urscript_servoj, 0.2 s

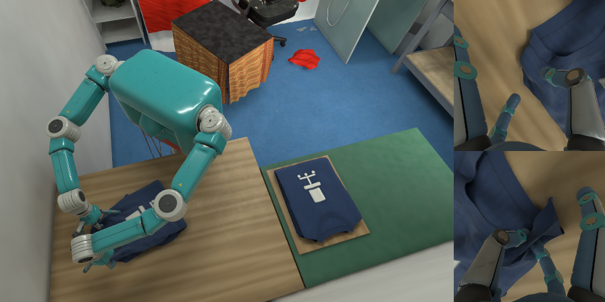R joints 80 14 -74 57 -99 73 -12, 542 11 42, 7 15 -99, -33 -93 -17, 2, tips 0 -7 123, 75 0 122, 0 8 121, -84 0 118. L joints 80 26 -69 47 -95 85 -76, 604 156 83, -2 -5 -100, -36 -93 5, 40, tips 0 27 123, 93 0 112, 0 -27 123, -96 0 108. Torso joints 413. Base. Camera 477 609 1132, -42 -28 -86, -55 83 0
servoj([1.3931, 0.2452, -1.2936, 1.0014, -1.7244, 1.2686, -0.2133]) # right
rq_move(250) # right
set_thumb([0.000, -0.007, 0.123]) # right
set_index([0.075, 0.000, 0.122]) # right
set_middle([0.000, 0.008, 0.121]) # right
set_ring([-0.084, 0.000, 0.118]) # right
servoj([1.4018, 0.4553, -1.1990, 0.8215, -1.6564, 1.4848, -1.3221]) # left
rq_move(174) # left
set_thumb([0.000, 0.027, 0.123]) # left
set_index([0.093, 0.000, 0.112]) # left
set_middle([0.000, -0.027, 0.123]) # left
set_ring([-0.096, 0.000, 0.108]) # left
set_torso([0.413])
set_base([0.000, 0.000, 0.0000])

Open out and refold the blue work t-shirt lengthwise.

rq_move(255) # right
set_thumb([0.000, 0.023, 0.096]) # right
set_index([0.076, 0.000, 0.121]) # right
set_middle([0.000, -0.029, 0.083]) # right
set_ring([-0.085, 0.000, 0.118]) # right
servoj([1.4146, 0.4146, -1.2035, 0.7549, -1.6604, 1.4748, -1.3451]) # left
set_index([0.096, 0.000, 0.108]) # left
set_middle([0.000, -0.026, 0.123]) # left
set_base([0.000, 0.000, 0.0005])
